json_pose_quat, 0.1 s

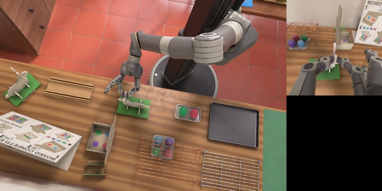R -3 -585 167, 53 -63 -57, -75 -66 3, 0, tips 0 -12 174, 30 99 175, 0 10 177, -30 103 174. Base. Camera 303 -770 1315, -21 21 -96, 57 82 6
{"arm": {"position": [-0.003, -0.585, 0.167], "rotation": [0.203, 0.811, -0.357, 0.417], "gripper": 0.000, "thumb": [0.000, -0.012, 0.174], "index": [0.030, 0.099, 0.175], "middle": [0.000, 0.010, 0.177], "ring": [-0.030, 0.103, 0.174]}, "base": [0.000, 0.000, 0.000]}

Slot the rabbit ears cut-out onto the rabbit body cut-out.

{"arm": {"position": [-0.003, -0.586, 0.167], "thumb": [0.000, -0.013, 0.174], "index": [0.030, 0.100, 0.175], "middle": [0.000, 0.011, 0.177], "ring": [-0.030, 0.104, 0.174]}}
